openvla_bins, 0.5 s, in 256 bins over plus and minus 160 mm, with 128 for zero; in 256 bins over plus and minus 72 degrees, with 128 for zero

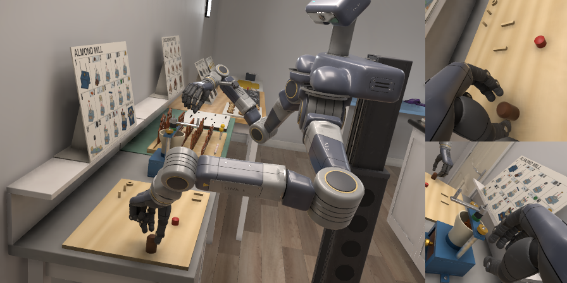R -73 -129 1534, -38 91 -19, -32 -33 -89, 20, tips 15 30 124, 21 64 125, 4 64 125, -12 65 122, -28 67 109. L -140 213 926, -13 95 29, 55 31 -78, 37, tips 15 -21 125, 24 -73 125, 7 -73 125, -10 -41 66, -21 -40 60. Base. Camera 549, 13 -95 -29

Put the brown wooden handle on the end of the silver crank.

128 128 128 128 128 128 52 128 128 128 128 128 128 128 128 128 128 128 128 128 128 128 126 141 132 128 128 128 99 128 128 128 128 128 128 128 128 128 128 128 128 128 128 128 128 128 128
